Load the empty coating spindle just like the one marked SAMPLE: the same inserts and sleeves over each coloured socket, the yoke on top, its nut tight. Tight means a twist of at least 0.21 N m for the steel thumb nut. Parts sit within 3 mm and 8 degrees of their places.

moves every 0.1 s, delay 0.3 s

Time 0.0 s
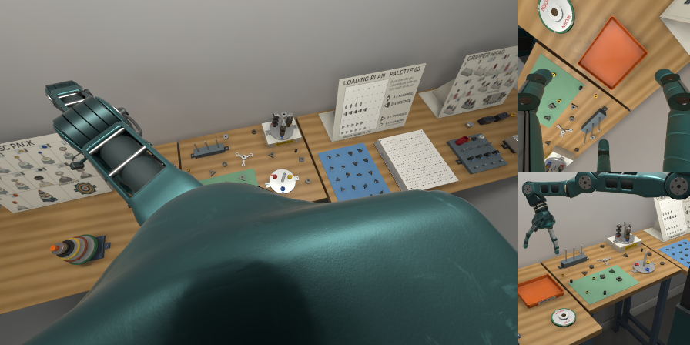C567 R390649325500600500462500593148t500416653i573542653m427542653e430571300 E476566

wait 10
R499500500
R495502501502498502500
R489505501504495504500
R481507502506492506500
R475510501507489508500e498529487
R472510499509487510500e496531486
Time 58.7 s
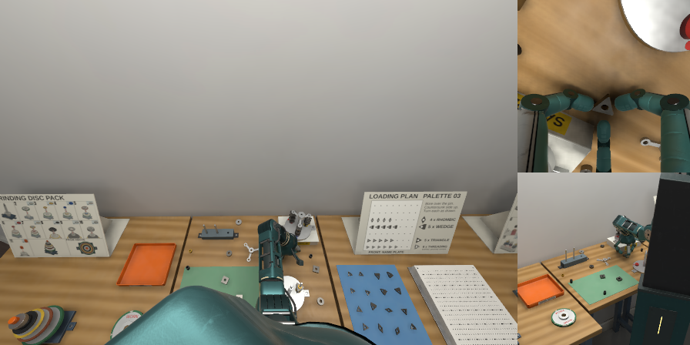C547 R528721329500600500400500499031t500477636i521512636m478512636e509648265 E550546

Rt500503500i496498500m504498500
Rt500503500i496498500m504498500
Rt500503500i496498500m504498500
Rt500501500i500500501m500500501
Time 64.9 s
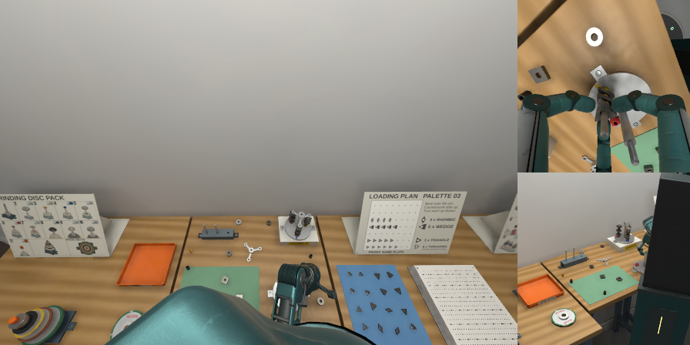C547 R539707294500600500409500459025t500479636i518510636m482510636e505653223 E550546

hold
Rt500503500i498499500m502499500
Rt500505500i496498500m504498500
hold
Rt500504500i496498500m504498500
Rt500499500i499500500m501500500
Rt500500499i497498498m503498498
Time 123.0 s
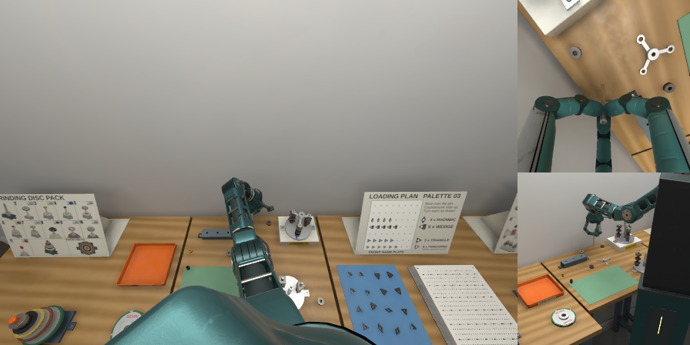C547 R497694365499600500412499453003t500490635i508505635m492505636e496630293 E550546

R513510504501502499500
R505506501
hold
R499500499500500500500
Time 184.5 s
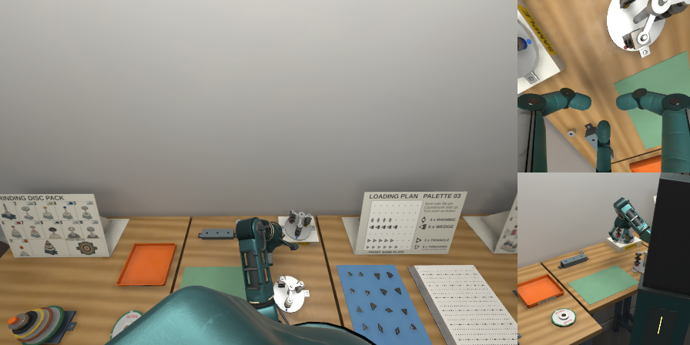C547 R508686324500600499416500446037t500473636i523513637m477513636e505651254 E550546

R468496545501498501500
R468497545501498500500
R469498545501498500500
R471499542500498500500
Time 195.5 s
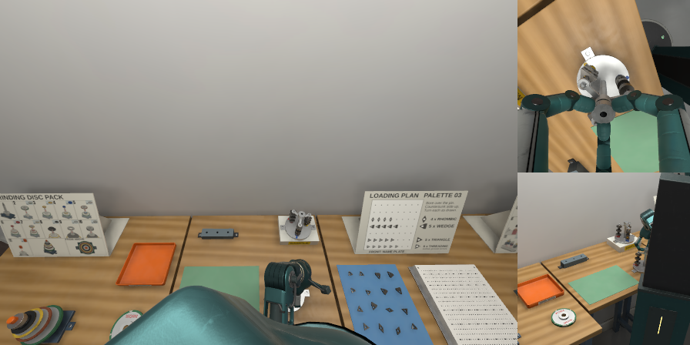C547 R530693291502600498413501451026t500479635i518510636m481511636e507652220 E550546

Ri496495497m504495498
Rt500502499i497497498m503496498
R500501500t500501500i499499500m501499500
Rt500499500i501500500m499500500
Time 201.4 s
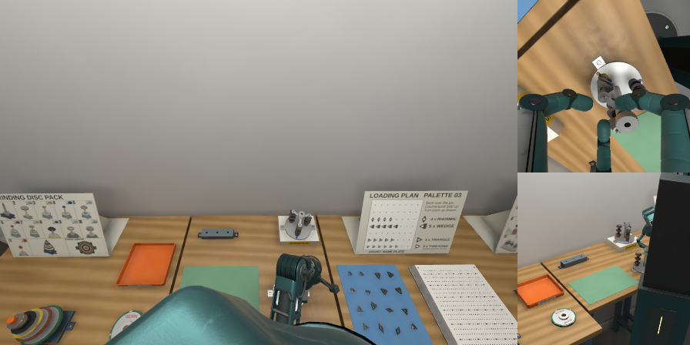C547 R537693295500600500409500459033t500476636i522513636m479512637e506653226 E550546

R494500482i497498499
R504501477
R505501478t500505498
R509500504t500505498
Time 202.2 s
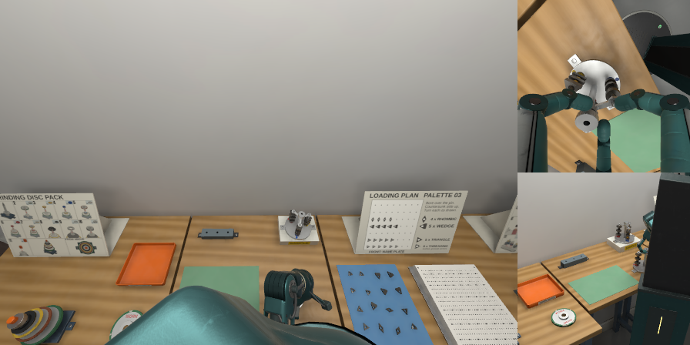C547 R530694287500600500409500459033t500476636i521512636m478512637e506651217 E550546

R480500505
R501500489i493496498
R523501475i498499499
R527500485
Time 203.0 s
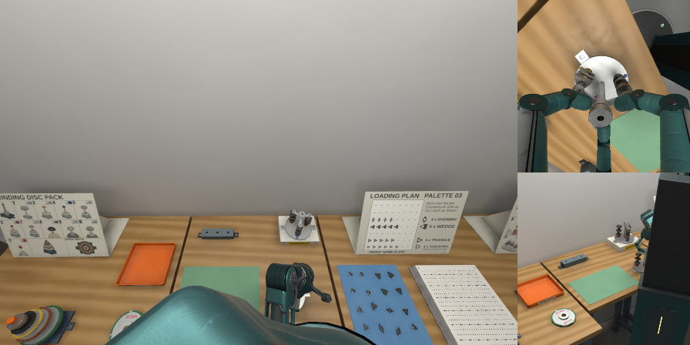C547 R531694290499600500409499459035t500475637i521512636m476514638e506652219 E550546

R466500493m501499499
R472500484
R493499481
R504501477
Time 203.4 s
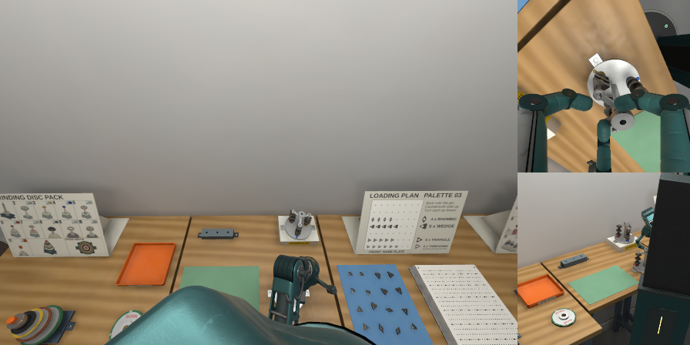C547 R534694294500600499409500460033t500475636i521512636m479512636e506653224 E550546

R505501480t500505498
R508500506t500505498
R511500532t500501499
R501500532t500500501
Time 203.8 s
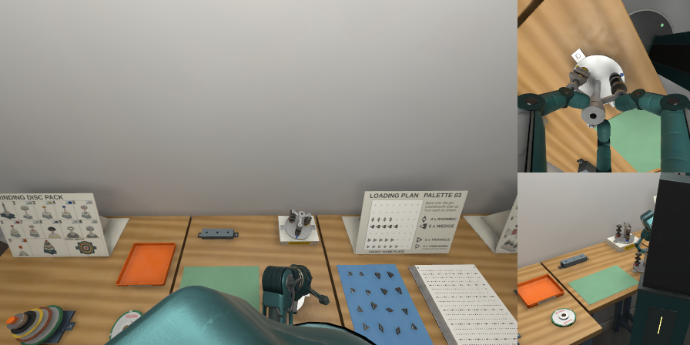C547 R528694287500600500409500459035t500472638i521512636m479512636e507651216 E550546

R488501517
R478500509
R480500506
R501500490t500500499i494497498
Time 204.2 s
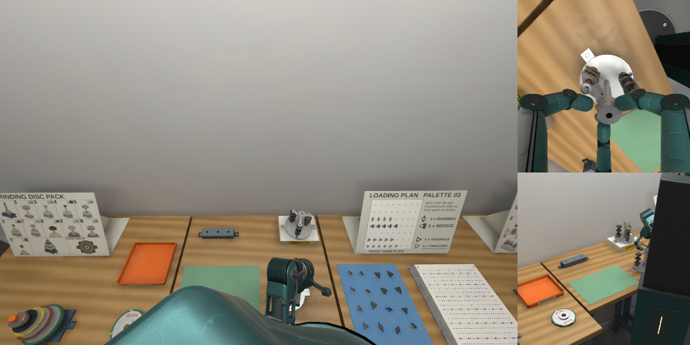C547 R531694294500600499409500459035t500476636i524514637m478513637e507653224 E550546

R522500475i498499499
R526500485i500500501
R520500503i501500500
R518500514
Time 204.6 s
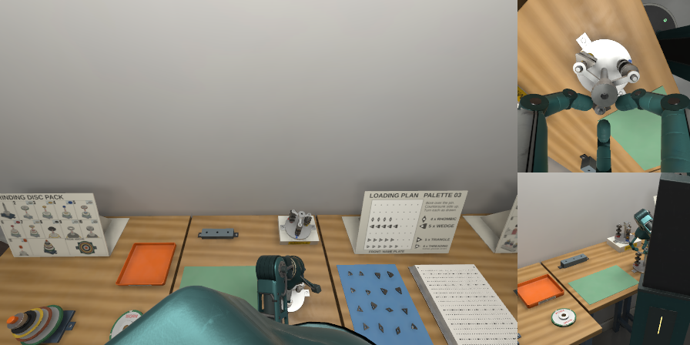C547 R526694294500600500409500459033t500475637i521512636m479512636e508653223 E550546

R515501514m505497498
R490501505m505497498
R466500493m501499499
R473500483m500500501
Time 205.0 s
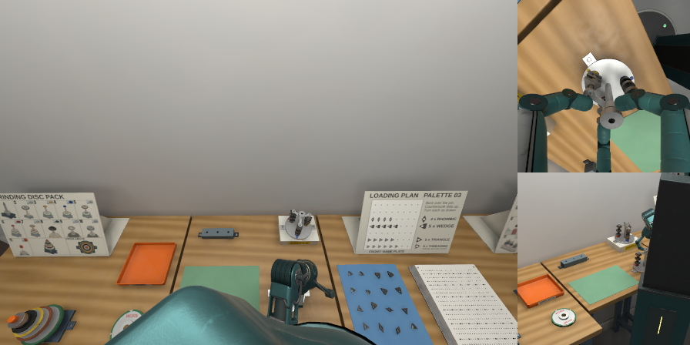C547 R535694293500600500409500459035t500475636i521512636m475514638e506653224 E550546

R493499481i497498499
R503501478m499500500
R505501480
R508500506t500505499
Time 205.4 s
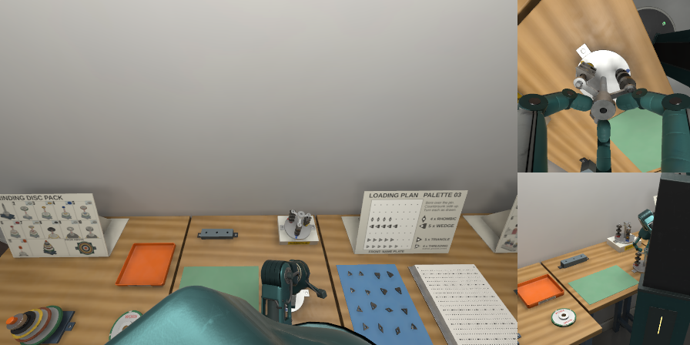C547 R527694292500600500409500459035t500473637i523513636m479512636e507652221 E550546

R511500532t500501499
R500500532t500499500
R487500517t500499500
R478500509
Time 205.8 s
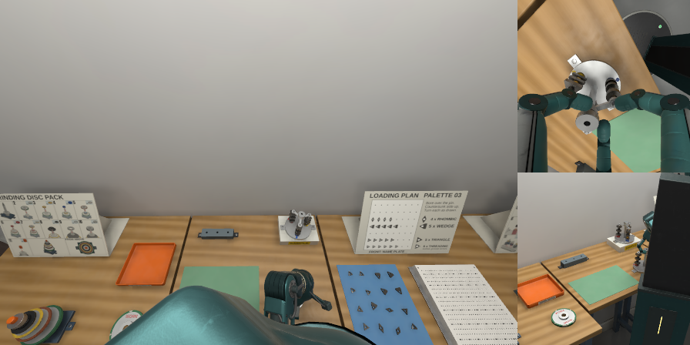C547 R530694287500600500409499459033t500476636i521512636m478513636e506651217 E550546

R478500508i494496498
R486500505i494496498
R494500502i498499499
Ri500500501
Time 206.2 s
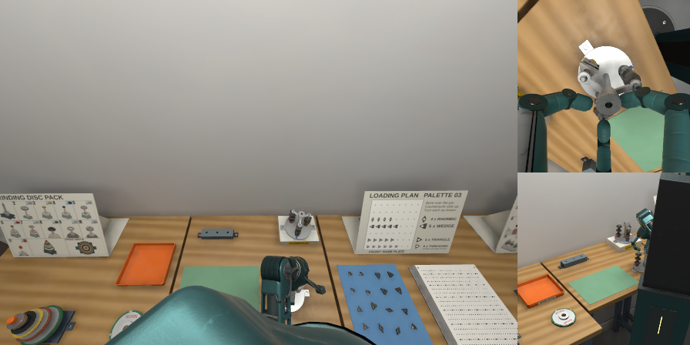C547 R526694295500600500409500459037t500475636i526515638m478513636e507653224 E550546

Ri501500500
hold
hold
hold
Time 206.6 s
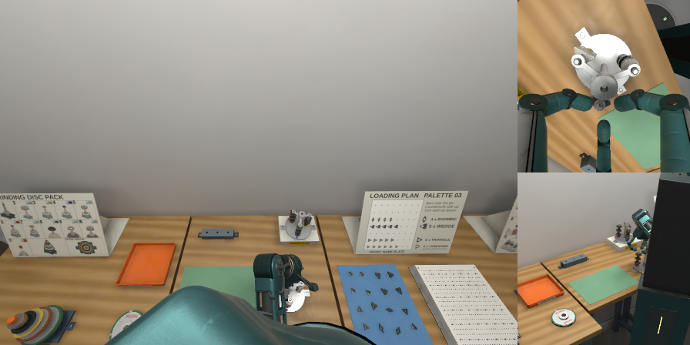C547 R523694297500600500409500459033t500475636i521512636m478513636e509653226 E550546

R500500500
hold
hold
R516500483
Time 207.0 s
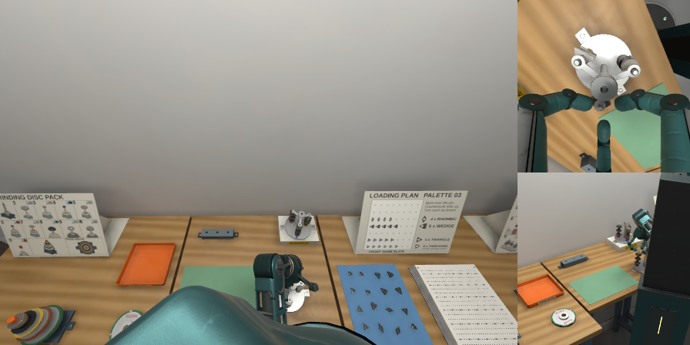C547 R523694297500600500409500459033t500475636i521512636m478513636e508653226 E550546

R530499470
R528499482
R519500503
R517500516
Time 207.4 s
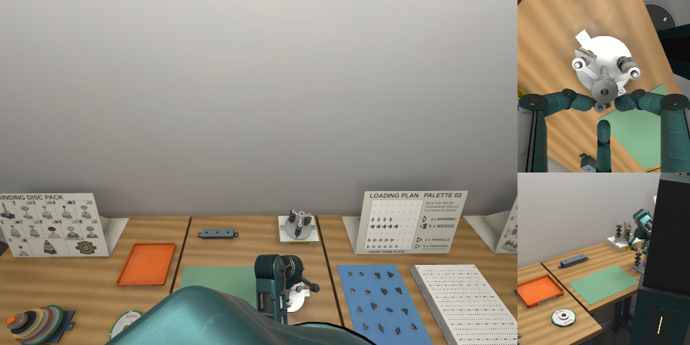C547 R525694294500600500409500459033t500475636i521512636m478513636e508653223 E550546

R515501516m507496498
R491501505m507496498
R467500493m502499499
R473500483m500500501
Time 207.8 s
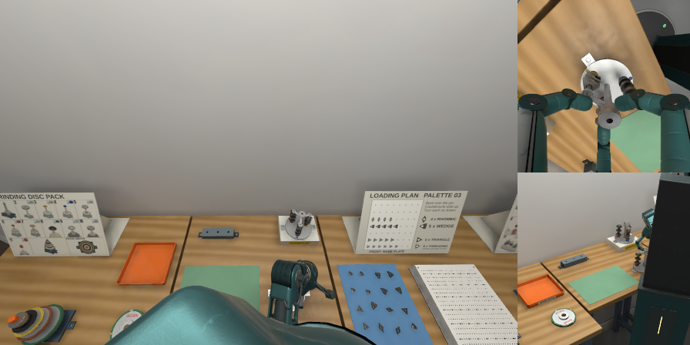C547 R535694293500600500409500459037t500475636i521512636m474515638e507653224 E550546

R492499481m499501500
R503500478
R505501481t500505498
R509501506t500505498
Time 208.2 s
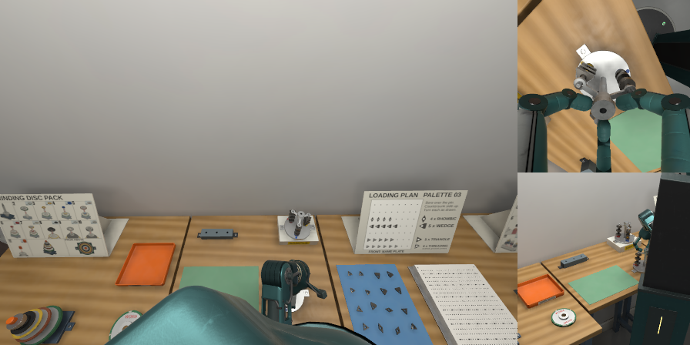C547 R527694292500600500409500459034t500473637i522513636m479512636e506652220 E550546

R511500532t500501500
R500499532
R487500517
R479501509i498499500m501499500
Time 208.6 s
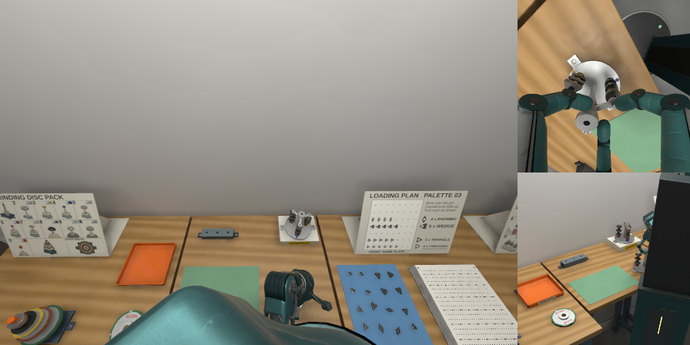C547 R530694287500600500409500459033t500476636i522512636m478513636e506651216 E550546

R480500505i495497499
R501499489i494497498
R522500475i498499499
R527501484
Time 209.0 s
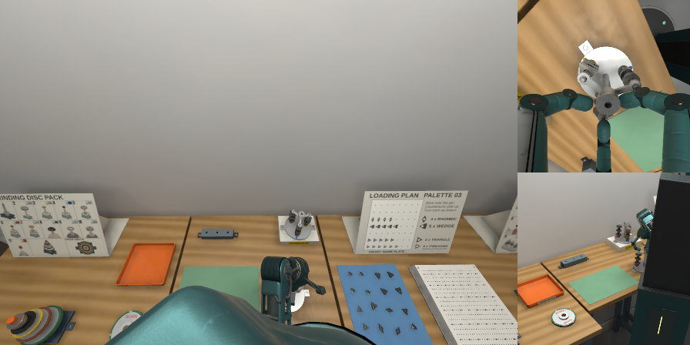C547 R526694295500600500409500459036t500476636i526515638m478513636e507653224 E550546

R520500502
R518499514
R515501515m506496497
R491501505m506496497
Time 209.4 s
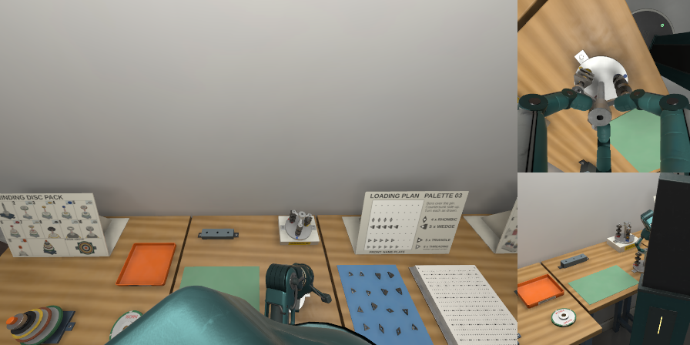C547 R531694290499600500409499459035t500475637i521512636m475514637e506652219 E550546

R467500493m503499499
R473499484m500500501
R492499481
R503500477
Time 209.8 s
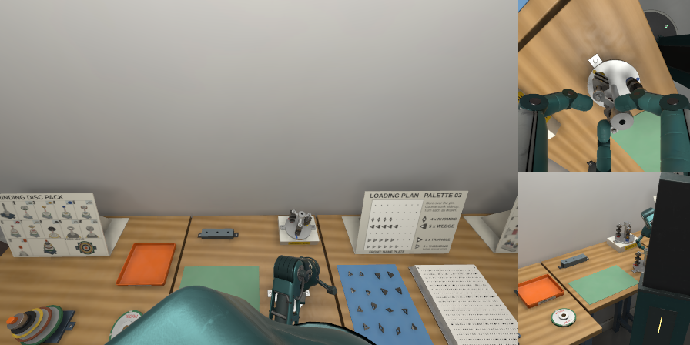C547 R534694294500600499409500460033t500475636i521512636m479512636e506653224 E550546

R505501479
R509500506t500505498
R511500532t500501499
R500500532
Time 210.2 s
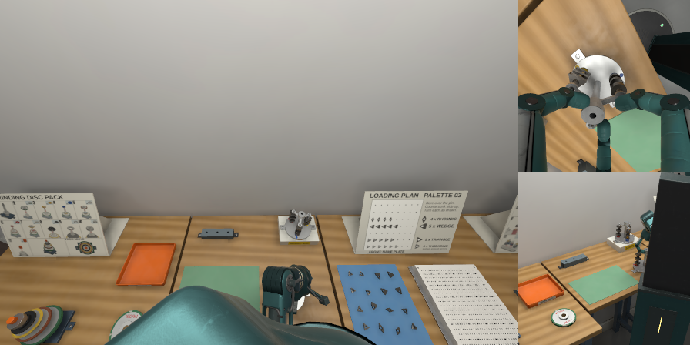C547 R528694287500600500409500459035t500472638i521512636m479512637e507651215 E550546

R488501518t500499500m503498498
R479500509
R480499507501499500500
R499499496500492500500i494497498
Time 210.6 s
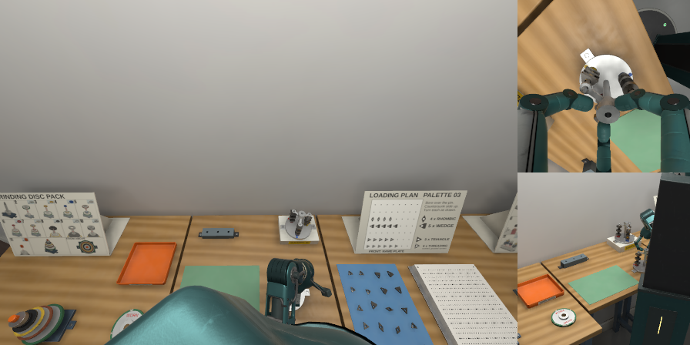C547 R531694294500600500409500459035t500476636i523513637m478513637e507653224 E550546

R518499485500484500500i498499499
R518499487500476500500
R509499495501470500500i499500500
R502500499500467500500
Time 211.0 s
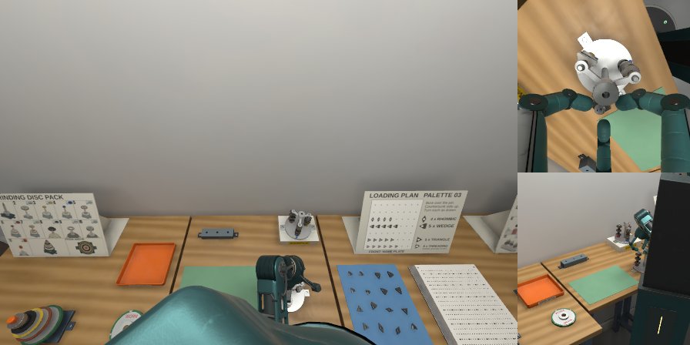C547 R525694295500600500411500455033t500475636i522513636m479512636e508653224 E550546

R499500500500468500500
R499500501501480500500
R500500500501493500500
hold
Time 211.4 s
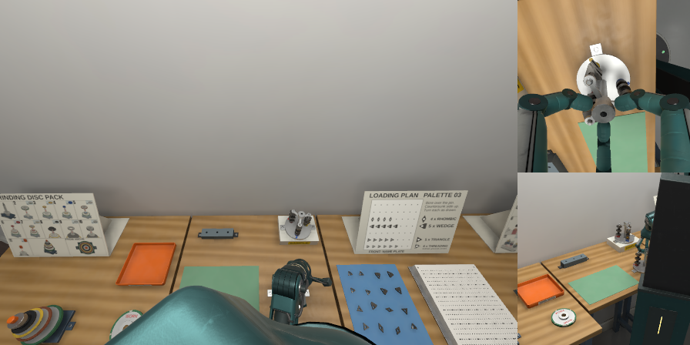C547 R529694292500600499436500423033t500475636i521512636m479512636e503651216 E550546

R501500500500500500500
Rt500502500i498499500m502499500
R500500500t500505500i496498500m504498500
Ri496497500m504498500
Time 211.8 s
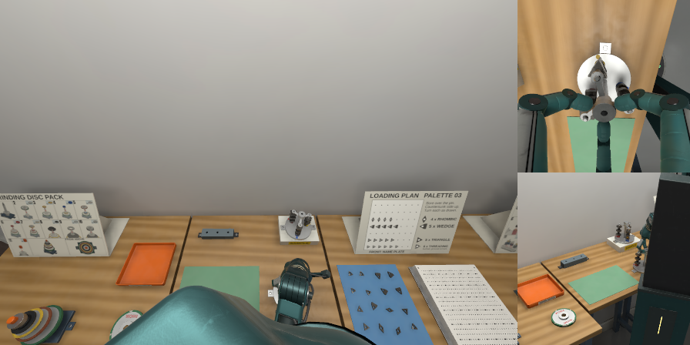C547 R530694292500600500451500413033t500475636i521512636m479512636e502651215 E550546

Rt500504500i496497500m499500500
Rt500501499i497498498m504498498
Rt500506496i489494493m511494493
R500501500500501500500t500509493i486492489m516491489
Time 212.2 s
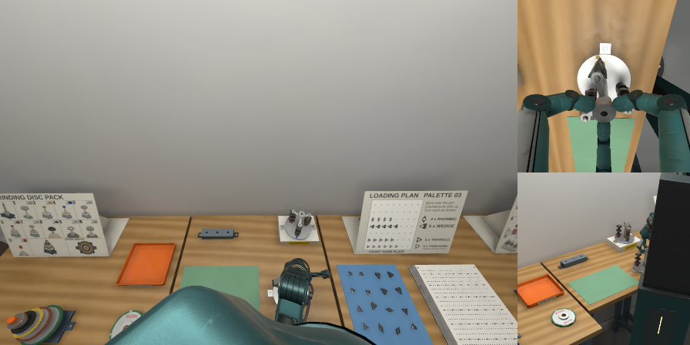C547 R530694292500600500451500413027t500479636i519511637m481511637e502651215 E550546

R500500500500510500500t500509494
R500500500500519500500m514492491
R500500500500523500500t500510494i485491489m516491489
R500499500500524500500t500511493i483490487m517490487
